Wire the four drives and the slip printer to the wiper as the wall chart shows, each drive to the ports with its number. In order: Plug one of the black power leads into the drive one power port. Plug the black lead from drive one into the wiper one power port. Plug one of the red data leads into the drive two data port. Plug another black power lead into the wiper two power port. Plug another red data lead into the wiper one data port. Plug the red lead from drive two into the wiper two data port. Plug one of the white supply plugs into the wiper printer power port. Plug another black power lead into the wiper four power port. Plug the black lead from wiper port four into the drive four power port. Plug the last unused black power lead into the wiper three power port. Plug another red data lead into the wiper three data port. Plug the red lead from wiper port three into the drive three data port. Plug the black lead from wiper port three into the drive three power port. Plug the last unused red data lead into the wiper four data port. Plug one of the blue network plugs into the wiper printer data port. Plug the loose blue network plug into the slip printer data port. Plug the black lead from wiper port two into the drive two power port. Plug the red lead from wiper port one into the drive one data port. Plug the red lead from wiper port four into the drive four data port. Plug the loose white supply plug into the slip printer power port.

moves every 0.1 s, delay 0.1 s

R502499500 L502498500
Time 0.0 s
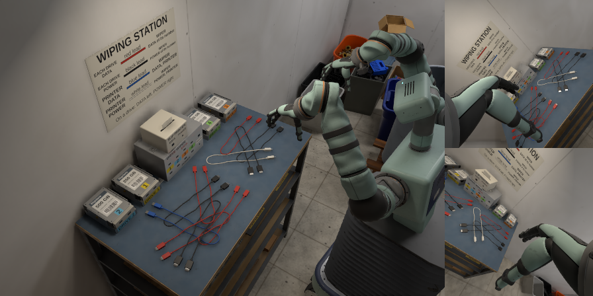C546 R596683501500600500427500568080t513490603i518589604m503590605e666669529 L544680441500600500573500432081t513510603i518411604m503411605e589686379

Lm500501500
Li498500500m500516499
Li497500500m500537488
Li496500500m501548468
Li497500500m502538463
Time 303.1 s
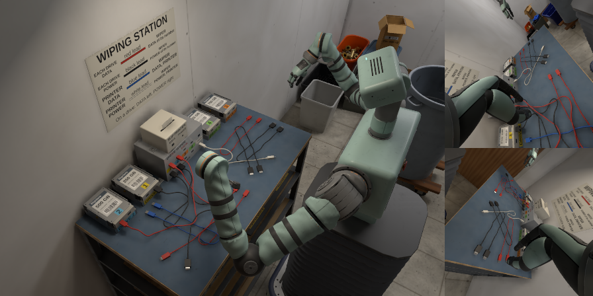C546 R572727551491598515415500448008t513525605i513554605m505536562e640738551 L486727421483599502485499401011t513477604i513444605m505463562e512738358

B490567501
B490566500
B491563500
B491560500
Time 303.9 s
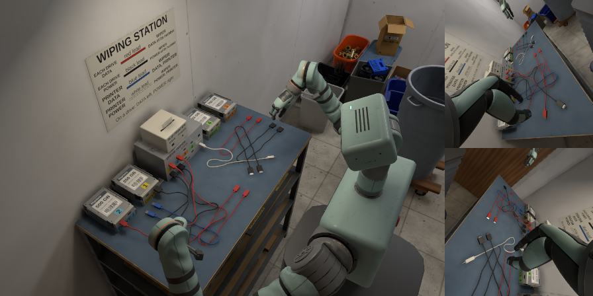C546 R549727503491598515415500448008t513525605i513554605m505536562e618738504 L463727373483599502485500401011t513477604i513444605m505463562e490738311

B496525500
B497517500
B499508500
hold
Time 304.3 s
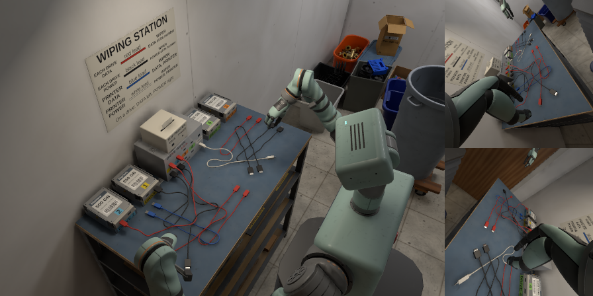C546 R546727496491598515415500448008t513525605i513554605m505536562e615738497 L460727365483599502485500401011t513477604i513444605m505463562e486738304

hold
hold
hold
hold
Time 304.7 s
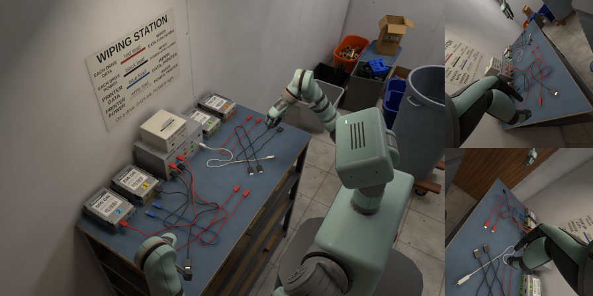C546 R546727497491598515415500448008t513525605i513554605m505536562e614738497 L460727367483599502485499401011t513477604i513444605m505463562e486738304

hold
hold
hold
R498511504495502497500t500499500i500501500
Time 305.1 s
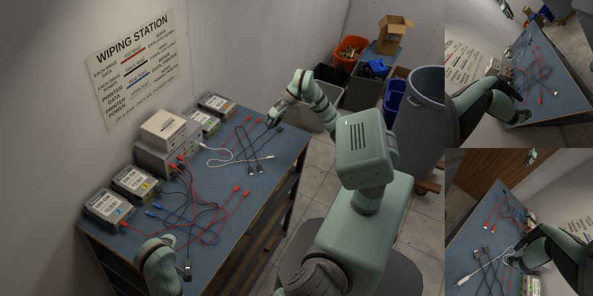C546 R546727497491598515415500448008t513525605i513554605m505536562e614738497 L460727366483599502485500401011t513477604i513444605m505463562e486738304

R494523507490504494500t500493500i500507500
R490530510484506491500t500491500i500509500e492511494
R489534512480508489500e489510494
R489536512477510488500e489508494
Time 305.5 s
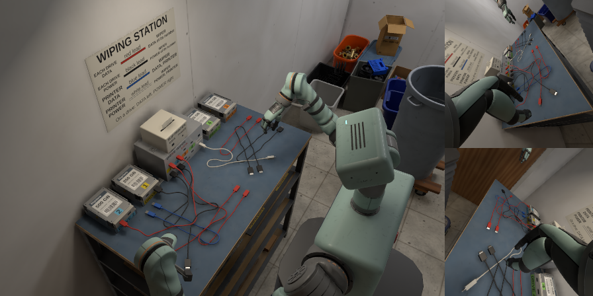C546 R543738500502600496411500454017t513519605i513560605m505536562e612742495 L460727366483599502485500401011t513477604i513444605m505463562e486738304

R490535512475510489500e488506495
R491535512474510490500e486506495
R491536512474511491500e483506495
R490537512475510492500e480504495
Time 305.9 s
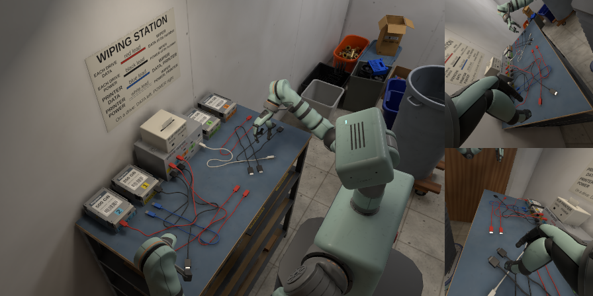C546 R538754504514589456405499468021t513516605i513563605m505536562e606744493 L460727366483599502485500401011t513477604i513444605m505463562e487738304

R491536511477509493500e478502495
R494532507483507495500
R497526504489505498500
R500514501495503499500
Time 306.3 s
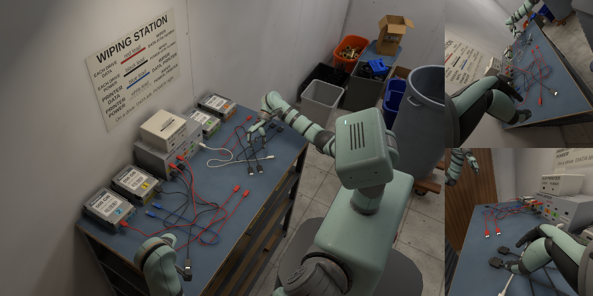C546 R535769508515569429402500479021t513516605i513563605m505536562e598745491 L460727366483599502485499401011t513477604i513444605m505463562e486738304

hold
hold
hold
hold
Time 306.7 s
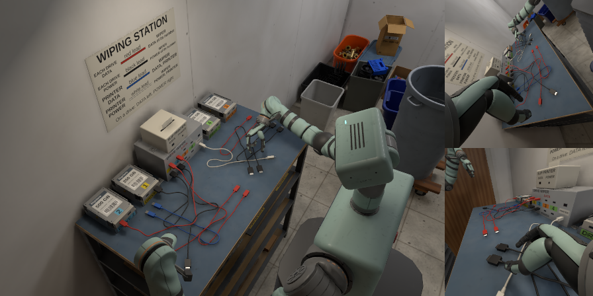C546 R535772508514567427402500481021t513516605i513563605m505536562e598745491 L460727366483599502485500401011t513477604i513444605m505463562e487738304

Re502494505
Re507489509
Re509486511
Re510486511
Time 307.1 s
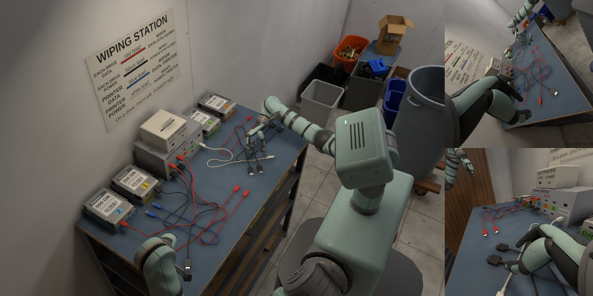C546 R535772508514567427402500481021t513516605i513563605m505536562e601741494 L460727366483599502485500401011t513477604i513444605m505463562e487738304

Re507485511
Re505486509
hold
hold
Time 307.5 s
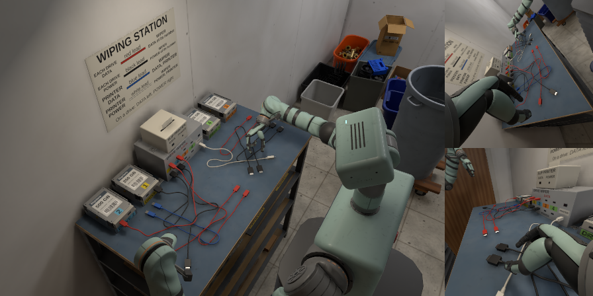C546 R535772508514567427402500481021t513516605i513563605m505536562e604736497 L460727366483599502485499401011t513477604i513444605m505463562e487738304

hold
R503501490
R505504481500499500500
R507506477
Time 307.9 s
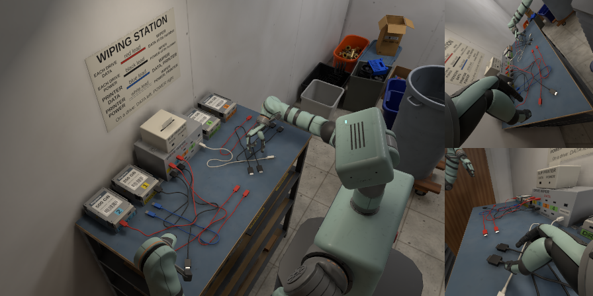C546 R535772505514567427402500481021t513516605i513563605m505536562e608739496 L460727366483599502485499401011t513477604i513444605m505463562e487738304

R507509476
R506513480
R504516486
R502515493
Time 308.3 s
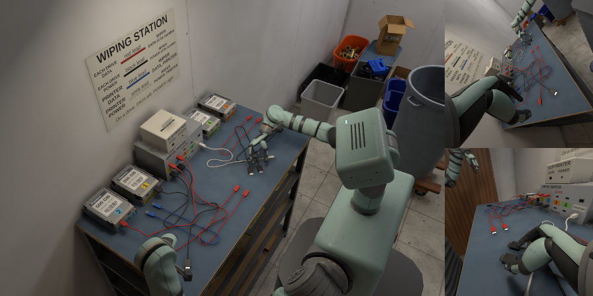C546 R538778496515567427402500480021t513516605i513563605m505536562e614744494 L460727366483599502485500401011t513477604i513444605m505463562e487738304

R501511497
R501505499
R501501499
R501499499500499501500
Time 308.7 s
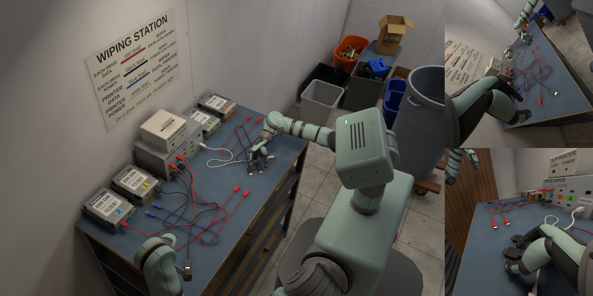C546 R538782495515567427402500480021t513516605i513563605m505536562e613745493 L460727366483599502485499401011t513477604i513444605m505463562e487738304

hold
R500499499500500500500t499500500
hold
hold
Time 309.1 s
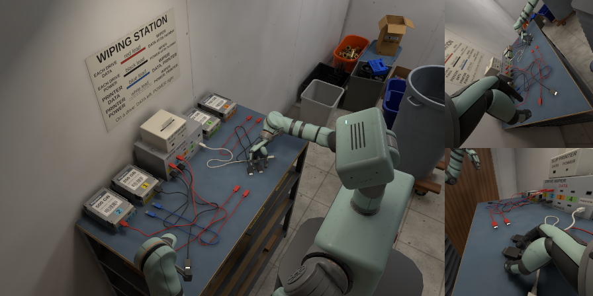C546 R538782495515567427402500480021t513516605i513563605m505536562e613745493 L460727366483599502485499401011t513477604i513444605m505463562e487738304

R500499499
R499499499
R499499499
R499499499t498501500
hold
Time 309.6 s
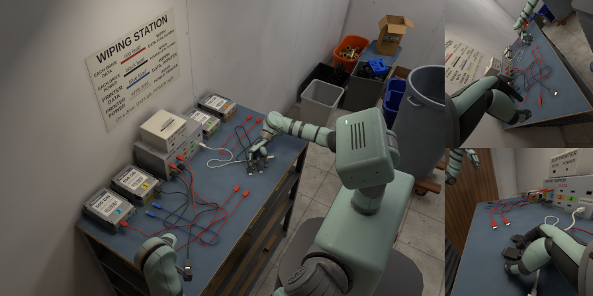C546 R537782495515567427402500480022t513515605i513563605m505536562e612745493 L460727366483599502485499401011t513477604i513444605m505463562e487738304

hold
Rt498502499
Rt498503499
Ri499498499
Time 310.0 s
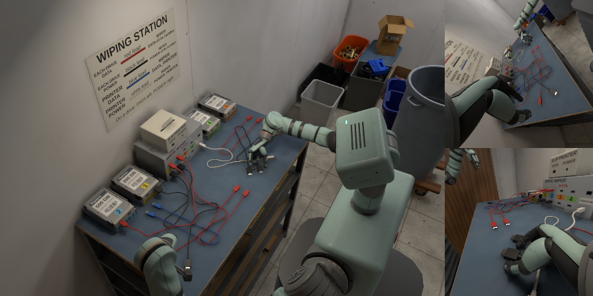C546 R537782495515567427402500480022t513515605i513563605m505536562e612745493 L460727366483599502485500401011t513477604i513444605m505463562e487738304

Rt499508500i500493500
Rt500506500
Rt500507499i501494499m500500499
Rt501515496i502486496m500500497
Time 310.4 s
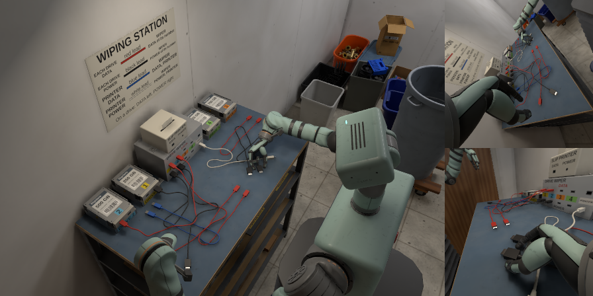C546 R537782495515567427402500480014t514520604i513557605m505536562e612745493 L460727366483599502485500401011t513477604i513444605m505463562e487738304

Rt501521494i503481493
Rt500512497i501489497m500500497
Rt500506499i501494499m500500497
hold
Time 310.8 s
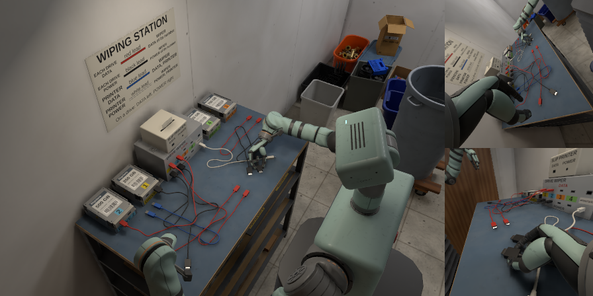C546 R537782495515567427402500480008t513524604i513554604m505537559e612745493 L460727366483599502485500401011t513477604i513444605m505463562e487738304

Rm500500497
Rt500507499i500491498
hold
Rt501508498m500500498
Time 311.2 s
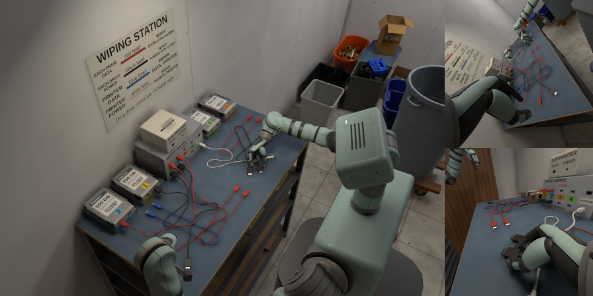C546 R537782495515567427402500480009t513524604i513554605m505537556e612745493 L460727366483599502485499401011t513477604i513444605m505463562e487738304

hold
R501499499
Rt500508498m500501498
hold
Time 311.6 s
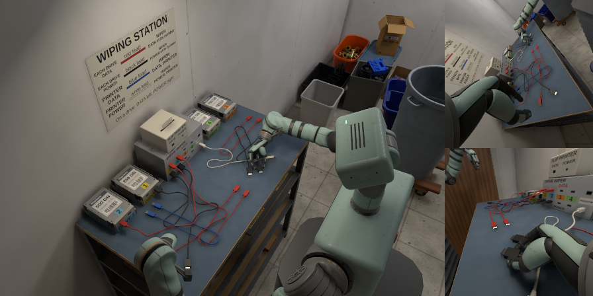C546 R537782495515567427402499480009t514524604i513554605m505537554e612745493 L460727366483599502485499401011t513477604i513444605m505463562e487738304

hold
hold
R501484499
R499467499
R491456499500501500500t501509498i502490497
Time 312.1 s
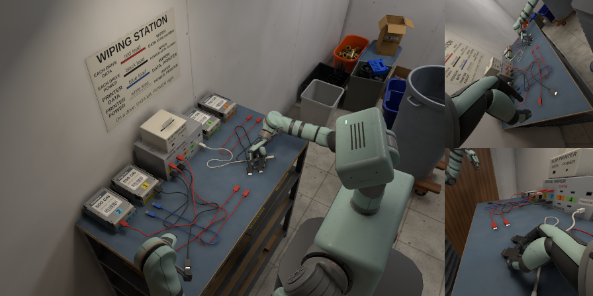C546 R537778495515567427402500480009t513524604i513554605m505538553e614743494 L460727366483599502485499401011t513477604i513444605m505463562e487738304

R483453498500504500500t501511497i502488496
R479464498500515500500t501508498i502491497
R480480498499526501500t500509497i501491497
R483490499499531501500t501512497i502489497
